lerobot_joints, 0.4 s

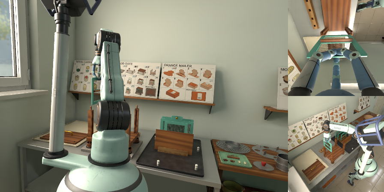R joints -37 24 58 -2 92 -113, 447 320 475, 1 3 -100, -86 51 0, 0, tips 0 -5 146, 6 4 145, -11 7 146. Torso joints 307. Base. Camera -627 -283 533, 96 25 -14, 26 -97 5
{"j1.pos": -36.7, "j2.pos": 24.0, "j3.pos": 58.1, "j4.pos": -2.4, "j5.pos": 92.1, "j6.pos": -112.8, "grip.pos": 0, "thumb_x.pos": 0.0, "thumb_y.pos": -4.7, "thumb_z.pos": 146.0, "index_x.pos": 5.6, "index_y.pos": 3.8, "index_z.pos": 145.5, "middle_x.pos": -10.6, "middle_y.pos": 7.4, "middle_z.pos": 146.4, "t1.pos": 307.4, "forward.pos": 0.0, "left.pos": 0.0, "turn_left.pos": 0.0}

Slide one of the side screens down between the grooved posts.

{"j1.pos": -36.1, "j2.pos": 23.6, "j3.pos": 60.4, "j4.pos": -2.0, "j5.pos": 90.1, "j6.pos": -112.9, "grip.pos": 14, "thumb_x.pos": 0.0, "thumb_y.pos": 15.8, "thumb_z.pos": 132.2, "index_x.pos": -18.2, "index_y.pos": -10.7, "index_z.pos": 125.8, "middle_x.pos": 15.7, "middle_y.pos": -9.4, "middle_z.pos": 126.3, "t1.pos": 307.4, "forward.pos": 0.0, "left.pos": 0.2, "turn_left.pos": 0.0}
